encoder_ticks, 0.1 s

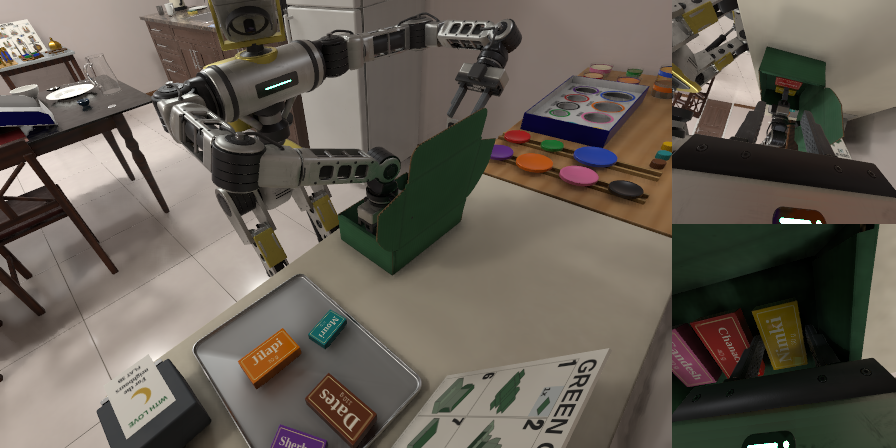R joints 88 7 -109 84 -90 71 -102, 427 19 20, 0 0 -100, -1 -100 0, 58. L joints 90 81 -85 90 -45 87 -80, 403 339 218, 0 -71 -70, 100 -1 0, 50. Torso joints 366. Base. Camera 864 -435 604, -62 45 -64, 65 75 -10
3049,2130,811,3005,1022,2858,885,58,3074,2967,1076,3072,1531,3038,1133,50,366,0,0,2048

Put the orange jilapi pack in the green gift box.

3098,2146,846,3035,1059,2902,887,58,3074,2967,1076,3072,1531,3038,1133,50,366,0,0,2048
